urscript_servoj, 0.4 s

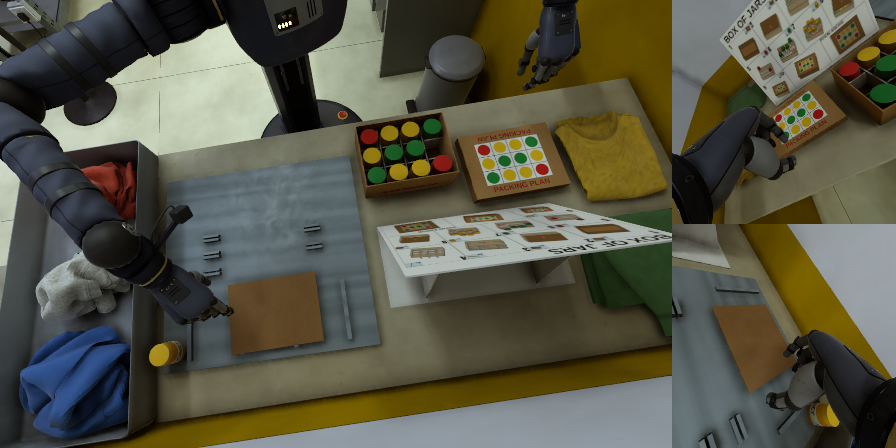R joints 115 75 -122 93 96 -44 1, 570 -426 103, 3 1 -100, 96 28 3, 43, tips 15 7 125, 15 86 126, 7 44 74, -10 40 66, -22 39 59. L joints 72 88 -63 116 87 -62 10, 473 378 153, 0 0 -100, -94 33 0, 13, tips 15 -27 124, 15 -66 125, 7 -44 74, -10 -40 66, -22 -39 59. Torso joints 579. Base. Camera 729 -193 733, -27 8 -96, 47 88 -6
servoj([2.0099, 1.3044, -2.1232, 1.6314, 1.6676, -0.7626, 0.0115]) # right
rq_move(140) # right
set_thumb([0.015, 0.007, 0.125]) # right
set_index([0.015, 0.086, 0.126]) # right
set_middle([0.007, 0.044, 0.074]) # right
set_ring([-0.010, 0.040, 0.066]) # right
set_little([-0.022, 0.039, 0.059]) # right
servoj([1.2650, 1.5361, -1.0979, 2.0309, 1.5252, -1.0908, 0.1828]) # left
rq_move(221) # left
set_thumb([0.015, -0.027, 0.124]) # left
set_index([0.015, -0.066, 0.125]) # left
set_middle([0.007, -0.044, 0.074]) # left
set_ring([-0.010, -0.040, 0.066]) # left
set_little([-0.022, -0.039, 0.059]) # left
set_torso([0.579])
set_base([0.000, 0.000, 0.0000])

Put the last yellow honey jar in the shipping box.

servoj([1.8976, 1.2591, -2.0454, 1.2665, 1.9199, -0.7931, -0.3388]) # right
rq_move(139) # right
set_thumb([0.015, 0.006, 0.124]) # right
set_index([0.015, 0.087, 0.125]) # right
set_little([-0.021, 0.039, 0.059]) # right
servoj([1.2636, 1.5365, -1.0992, 2.0304, 1.5246, -1.0882, 0.1820]) # left
set_ring([-0.010, -0.041, 0.065]) # left
set_base([0.000, 0.000, 0.0004])
